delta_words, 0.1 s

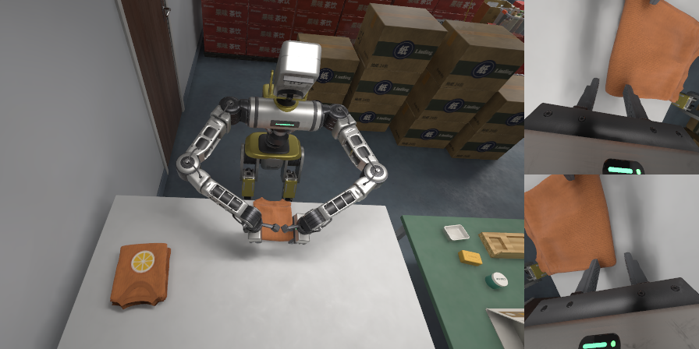R 86 1030 493, 21 97 14, 2 14 -99, 45. L 224 1031 495, -21 97 14, -1 -15 99, 44. Base. Camera 1892, 8 78 62, 100 -10 0

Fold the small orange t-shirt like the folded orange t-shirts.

R right 1 down 9 away 1 L down 8
